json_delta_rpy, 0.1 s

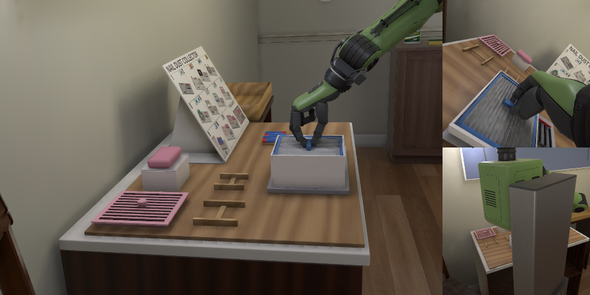R 296 -379 889, 1 -3 -100, 93 -38 2, 5, tips 15 37 124, 24 57 125, 6 56 125, -10 43 56. Base. Camera 719 695 1238, -19 -94 -30, -98 21 -6

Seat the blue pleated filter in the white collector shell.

{"arm": {"position": {"x": 0.2, "y": 0.3, "z": -2.2}, "grip": 0.00}}
